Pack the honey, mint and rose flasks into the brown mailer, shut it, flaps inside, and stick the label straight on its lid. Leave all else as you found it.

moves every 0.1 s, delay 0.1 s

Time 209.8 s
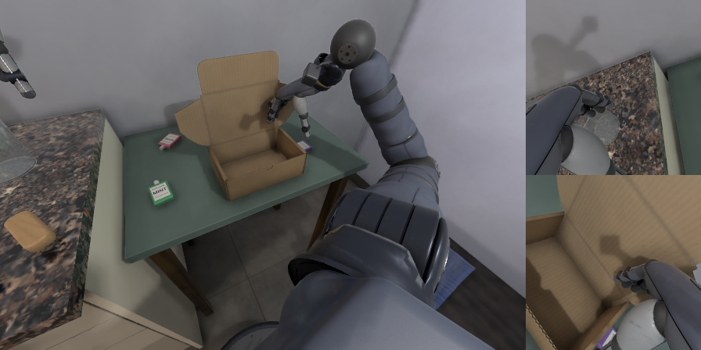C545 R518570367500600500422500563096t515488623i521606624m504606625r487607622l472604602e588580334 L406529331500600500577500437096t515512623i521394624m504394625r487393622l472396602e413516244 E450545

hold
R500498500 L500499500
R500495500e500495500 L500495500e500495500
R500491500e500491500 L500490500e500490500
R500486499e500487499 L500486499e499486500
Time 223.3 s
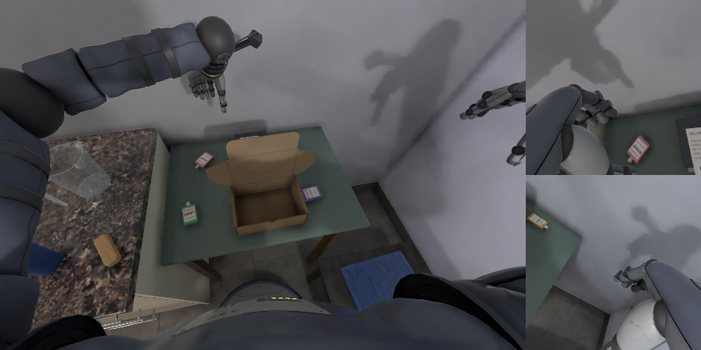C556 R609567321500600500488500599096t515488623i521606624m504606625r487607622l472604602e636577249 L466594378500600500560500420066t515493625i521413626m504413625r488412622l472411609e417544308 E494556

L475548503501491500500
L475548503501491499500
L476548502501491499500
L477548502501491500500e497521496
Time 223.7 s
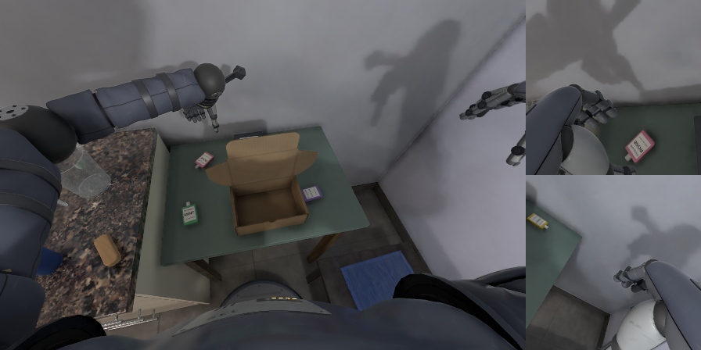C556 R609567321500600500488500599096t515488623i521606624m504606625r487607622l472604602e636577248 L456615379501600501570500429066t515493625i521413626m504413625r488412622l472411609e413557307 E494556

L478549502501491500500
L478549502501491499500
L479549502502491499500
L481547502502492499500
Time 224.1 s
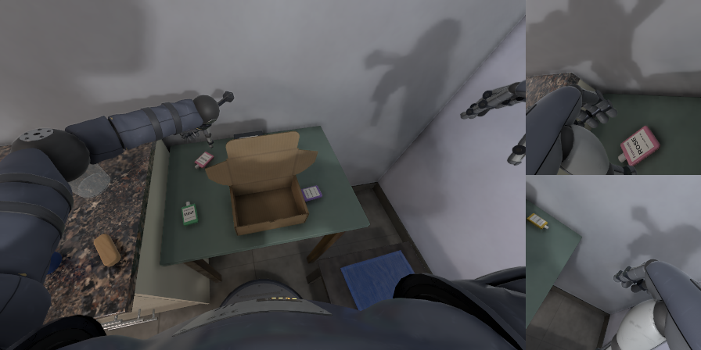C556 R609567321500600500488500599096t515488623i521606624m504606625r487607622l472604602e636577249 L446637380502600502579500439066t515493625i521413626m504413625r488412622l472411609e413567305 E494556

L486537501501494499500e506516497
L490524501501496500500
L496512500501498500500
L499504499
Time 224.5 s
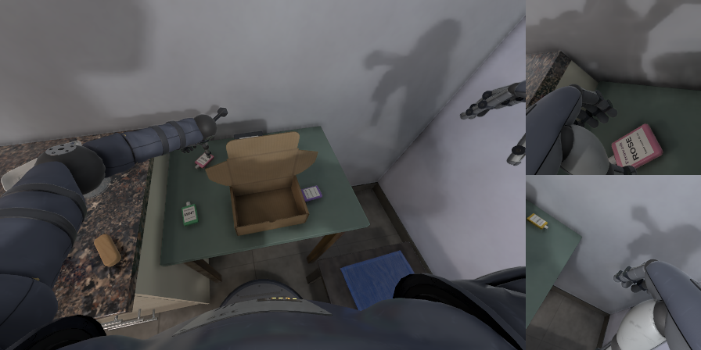C556 R609567321500600500488500599096t515488623i521606624m504606625r487607622l472604602e636577248 L440651381503600504584500446066t515493625i521413626m504413625r488412622l472411609e415575303 E494556

hold
hold
L500505500
L500513500
L501520500
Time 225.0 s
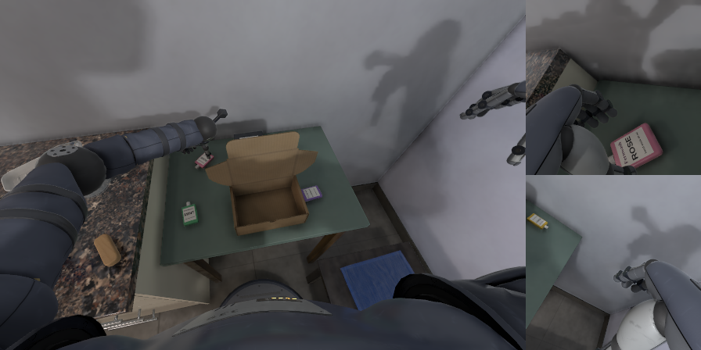C556 R609567321500600500488500599096t515488623i521606624m504606625r487607622l472604602e636577249 L440652381503600505584500446066t515493625i521413626m504413625r488412622l472411609e416576303 E494556

L500522500t500497500i500503500m500504500r500504500l500506501
L500519500t500496500i500504500m500505500r500505500l500507501
L500513500i500504500m500505500r500505500l500506500
L500506500t500496500i500504500m500505500r500505500l500504500
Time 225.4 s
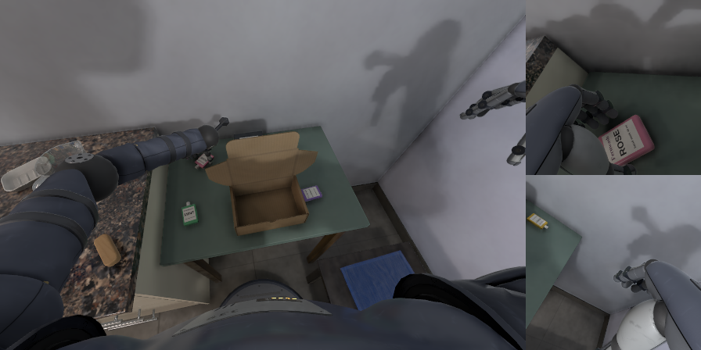C556 R609567321500600500488500599096t515488623i521606624m504606625r487607622l472604602e636577248 L440661381503600504584500446061t515491625i521415626m504416625r488416622l472416609e419581302 E494556

Li500505500m500505500r500505500l500504500
Lt500496500i500505500m500505500r500505500l500505500
Lt500496500i500505500m500505500r500505500l500505500
Lt500496500i500505500m500505500r500505500l500505500
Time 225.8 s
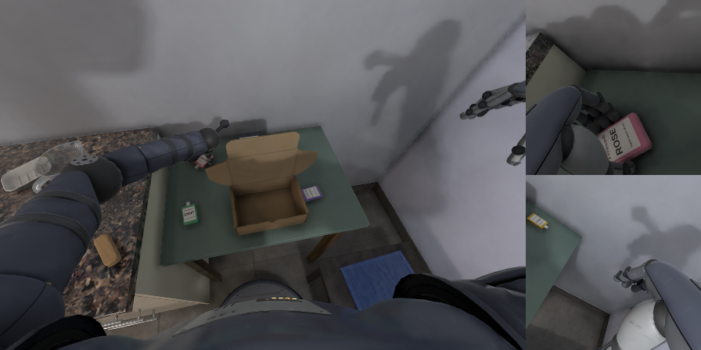C556 R609567321500600500488500599096t515488623i521606624m504606625r487607622l472604602e636577249 L440663381503600505584500446051t515487625i521421626m504422625r488422622l472422609e420582302 E494556

Lt500501500i500506500m500501500r500505500l500505500
Lt500499500i500501500m500501500r500501500
Lt500492499i500502499m500501499
R499501501t500504501i500496501m500496500r500496500l500497502 L500499499t500485498i500504499m500503499r500501500
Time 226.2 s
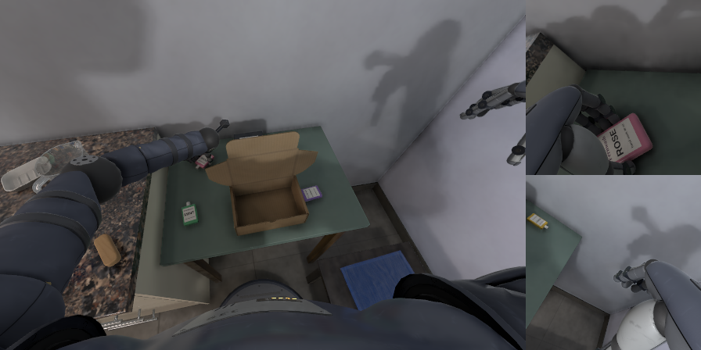C556 R609567321500600500488500599096t515488623i521606624m504606625r487607622l472604602e636577249 L440663381503600505584500446048t515488625i521425626m504425626r488426622l472428609e420582302 E494556

R495506505501499502500t500512501i500488501m500488500r500488500l500491505 L500494500t500483498i500507499m500504499
R490513511503498504500t500511501i500486501m500488500r500488500 L500487500t500485498m500505499
R483523519505498506500t500512500i500489500m500488500r500489500l501491504 L499478496499503499500t500485498i500509499m500506499r500503499l501501500e484485500
R476530526506497507500t500504500i500499500m500499500 L499471491498507498500e474480497
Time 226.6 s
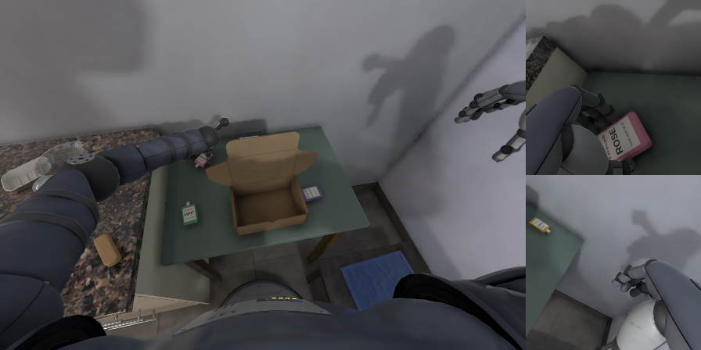C556 R607570323497600502487498599081t515498624i521594626m504596625r488596622l472597606e636579248 L440660381503600505584500446045t516485625i521424626m504425625r487425622l472428609e419581302 E494556

R472533529505497508500t500515500i500494500m500496500r500495500l500495502 L499467485497512497500l500501500e466480491
R470533530505497507500t500503500i500499500m500499500r500497500l500497501 L499468479497516497500e462480486
R470532531505498506500t501513500i500493500m500495500 L499468476497517497500e463479484
R469531531504498505500t500496500i500499500 L500469475496518496500e466479483
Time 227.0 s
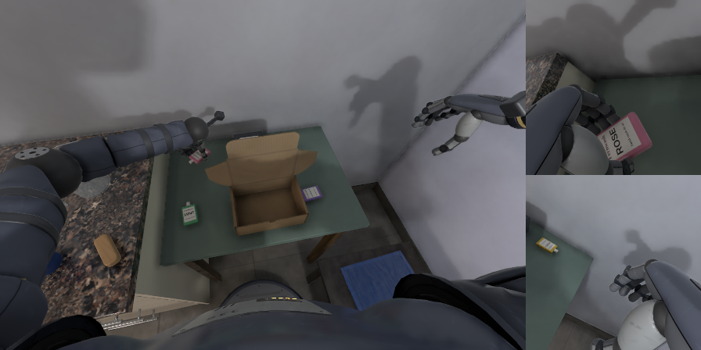C556 R595584336486599508483489598064t515510625i521587626m504591625r488589622l472590609e634583247 L440647374507600501574496433045t516485625i521425626m504425625r487426622l472429609e405572299 E494556

R469531532504498505500 L501469475496519496500e469480482
R469530533503498504500i500502500 L501470475497519497500e472482481
R468528533502499503500e498497529 L502472475498518497500e475483481
R469527532502499502500e488516533 L503473475498518497500
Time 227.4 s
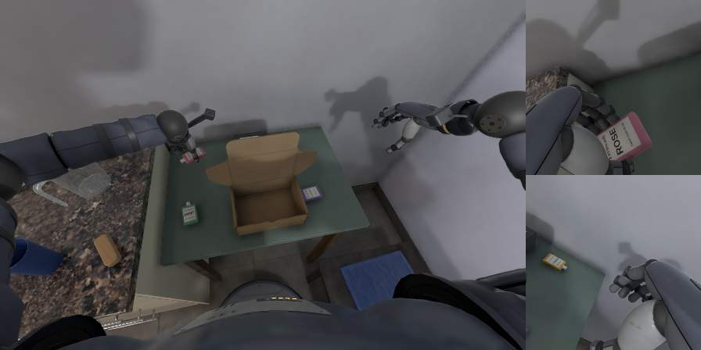C556 R581598350479597512481484597065t515507625i521586626m504587625r488588622l472589609e635579255 L441633363510599494552489415045t516485625i521425626m504425625r487426622l472430609e391563291 E494556

R468527533502499502500e477532535 L504474475498518498500
R467526534 L505475474498518498500
R466526535 L506476473498518497500
R465526535500499499500 L507477474498519497500
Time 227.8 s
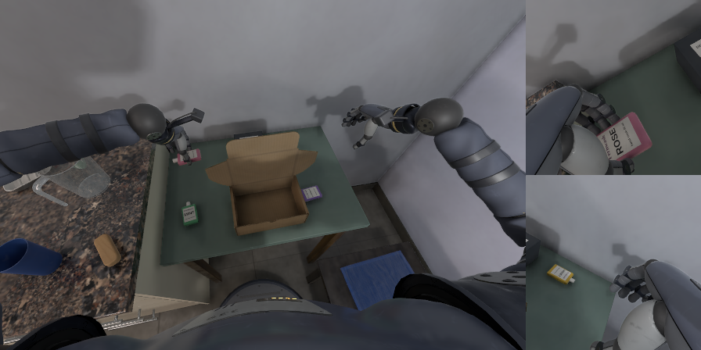C556 R567609364476596513480482596066t515506625i521587626m504587625r488588622l472589609e626589270 L443622351511599488527486405045t516485625i521425626m504425625r487426622l472430609e382557282 E494556

R465526535499499498500 L508479474498519498500
R465526535498500498500 L510481474499518498500
R466526535498501497500 L512484474499518498500
R467526534498501497500 L513486475499519498500
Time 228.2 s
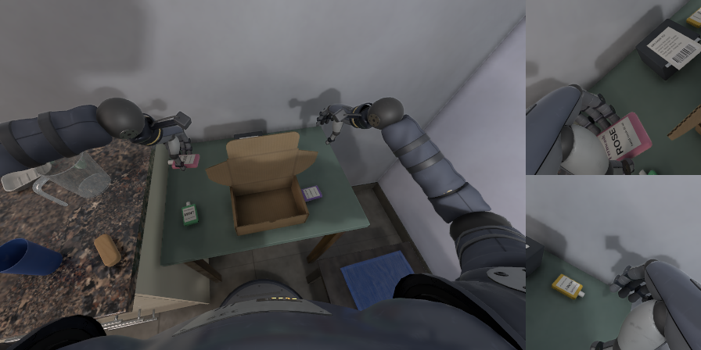C556 R552621379478597510479485596066t515506625i521587626m504587625r488588622l472589609e610600285 L447612340510598484499484401045t516485625i521425626m504425625r487426622l472430609e376553274 E494556

R467527534497501496500 L515489476500519498500
R466529534497501494500 L517492476500518498500e497495495
R466530533496501493500 L519495477500518498500t499484498
R468531532495502493500 L520498479501518498500
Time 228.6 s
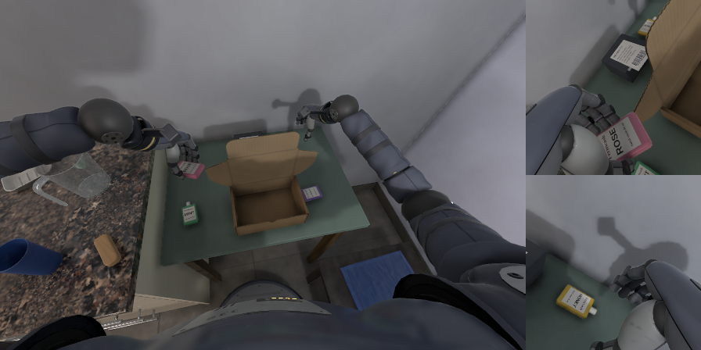C556 R537633393484599506479491597066t515506625i521587626m504587625r488588622l472589609e591602299 L453607329508598481470484406045t516485625i521425626m504425625r487426622l472430609e374551271 E494556

R473527527496502494500 L522502480501519498500
R479522520497502494500 L524506482501519498500
R489513511 L527510484502518498500
L529514486502518498500
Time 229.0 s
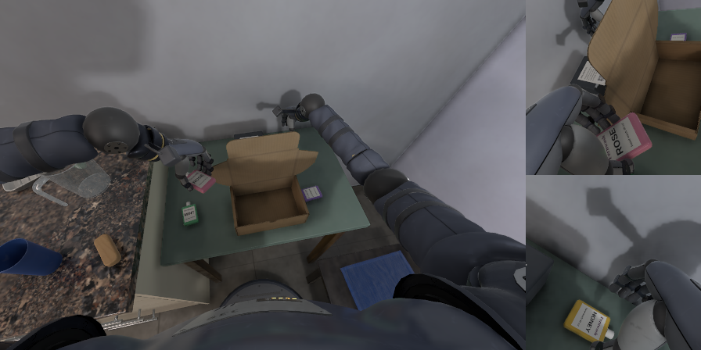C556 R526645404494600499481500598066t515506625i521587626m504587625r488588622l472589609e571598310 L463608320505598481445487418045t515485625i521425626m504425625r487426622l472430609e375552272 E494556

L531519489502518499500
R501500500500500500500 L531523492503518499500e517511522
L531527496504518498500e519513522
L531531500504518498500
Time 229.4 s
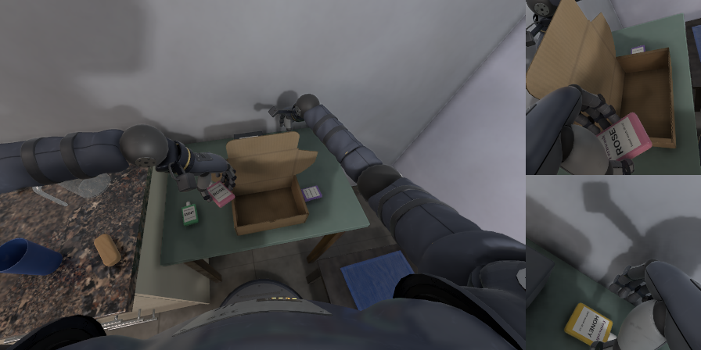C556 R525647405495600499481500598066t515506625i521587626m504587625r488588622l472589609e569597311 L476616316501599484424491436045t515485625i521425626m504425625r487426622l472430609e381557281 E494556

L531534504505518498500
L531535507505517498500
L528534509505516498500
L524531510505514498500
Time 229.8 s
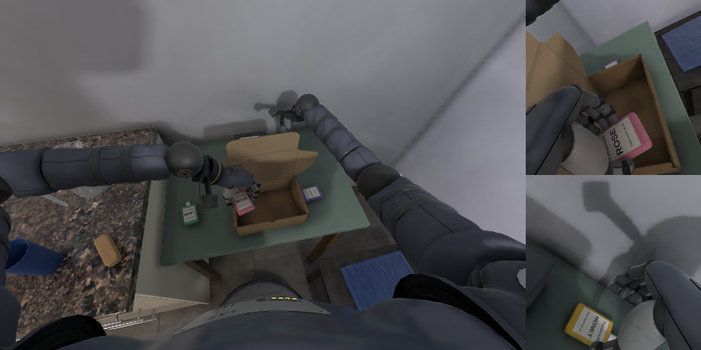C556 R525647405495600499481500598066t515506625i521587626m504587625r488588622l472589609e569597311 L490631317500600490409496459045t515485625i521425626m504425625r487426622l472430609e392566291 E494556

L515521507503509498500
L507510503502505499500
L502502501
R500499499
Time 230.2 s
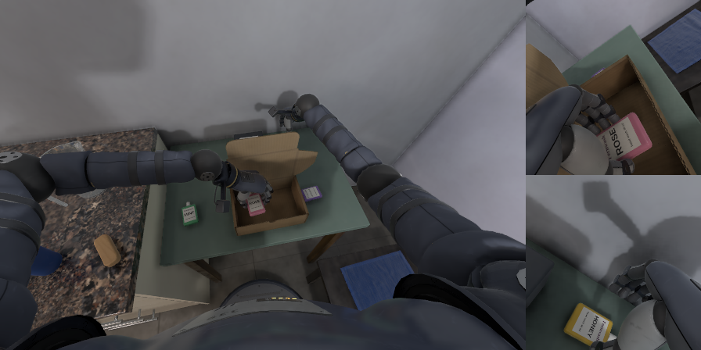C556 R525647405495600499481500598066t515506625i521587626m504587625r488588622l472589609e569597311 L497641320501600495404500473045t515485625i521425626m504425625r487426622l472430609e399571295 E494556

hold
hold
hold
Re506494503
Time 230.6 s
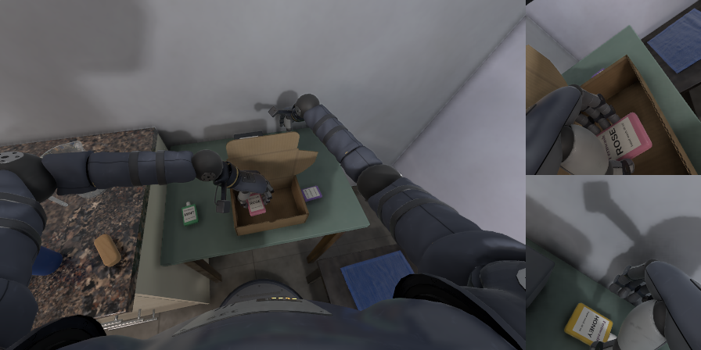C556 R525647405495600499481500598066t515506625i521587626m504587625r488588622l472589609e569597311 L497641321501600495404500473045t515485625i521425626m504425625r487426622l472430609e399571295 E494556

Re512488507
Re514484508 L500500500
R500500500e512483508
Re511482508
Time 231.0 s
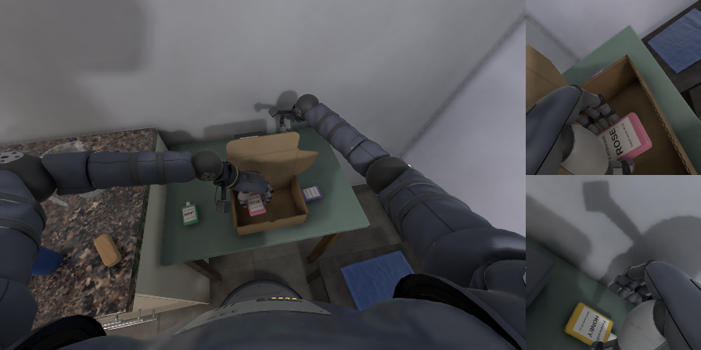C556 R525647405495600499481500598066t515506625i521587626m504587625r488588622l472589609e573593313 L497641321501600495404500473045t515485625i521425626m504425625r487426622l472430609e399571295 E494556

Re510482508
Re508482508
Re506481508
Re504481508
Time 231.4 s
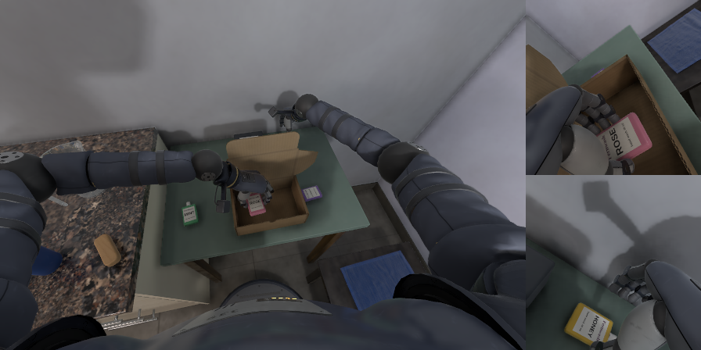C556 R525647405495600499481500598066t515506625i521587626m504587625r488588622l472589609e577585316 L497641321501600495404500473045t515485625i521425626m504425625r487426622l472430609e399571295 E494556

Re503481508
Re502481507
Re500480508
Re499480507
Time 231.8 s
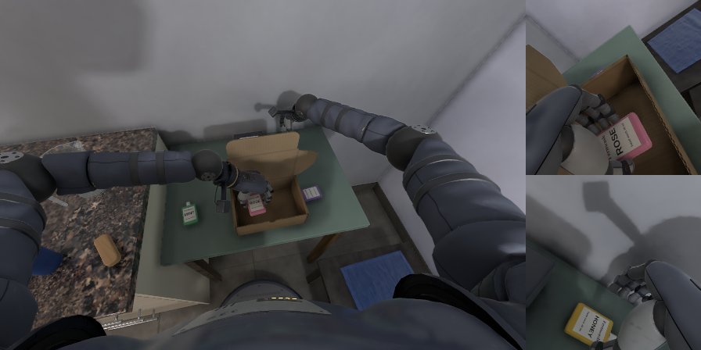C556 R525647405495600499481500598066t515506625i521587626m504587625r488588622l472589609e578577320 L497641321501600495404500473045t515485625i521425626m504425625r487426622l472430609e399571295 E494556

Re497480507
Re496480506
Re494481506
Re493482506
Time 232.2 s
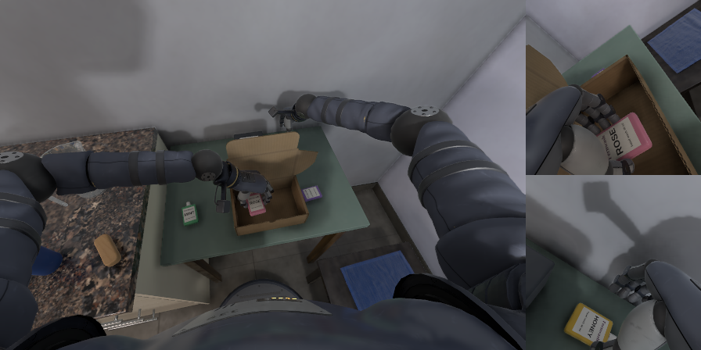C556 R525647405495600499481500598066t515506625i521587626m504587625r488588622l472589609e577568323 L497641321501600495404500473045t515485625i521425626m504425625r487426622l472430609e399571295 E494556

Re493485505
hold
hold
hold
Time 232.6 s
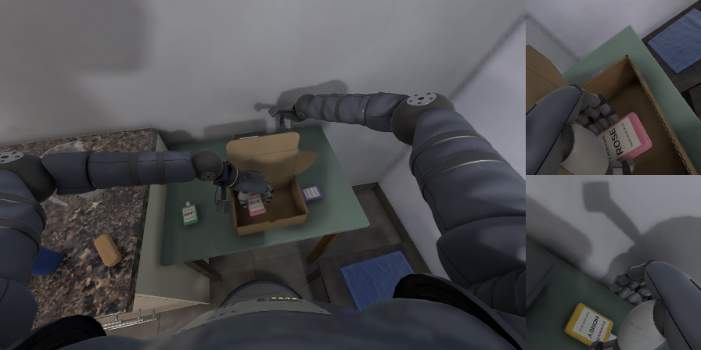C556 R525647405495600499481500598066t515506625i521587626m504587625r488588622l472589609e575562324 L497641321501600495404500473045t515485625i521425626m504425625r487426622l472430609e399571295 E494556

R500501500 L500501500
R501506500 L500508500
R501513499 L500517500e504506501
R502522499 L501529500
R503528500500501500500 L501537501
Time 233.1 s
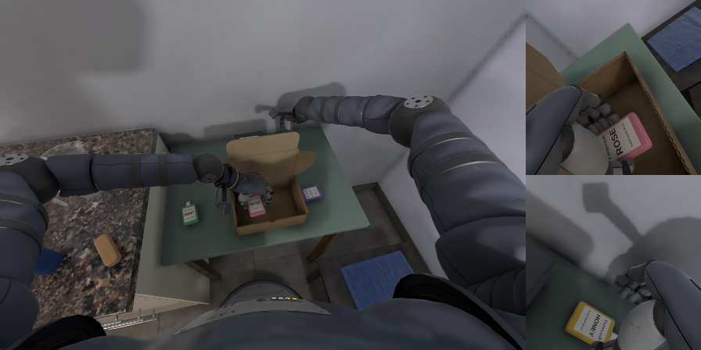C556 R525649405495600499481500598066t515506625i521587626m504587625r488588622l472589609e574564324 L497644321501600495404500473045t515485625i521425626m504425625r487426622l472430609e400573296 E494556

R502527500 L501535500
R501522500t500503500i500497500m500496500r500496500l500496500 L500528500t500488498i499506499m500504499r501501500
R501514500t500504500m500495500r500495500l500495500 L500518500t500496500i500502500m500501500r500501500
R500508499t500504500i500496500m500495500r500495500l500495500 L500510499t500501500i500499500m500499500r500499500l500499500
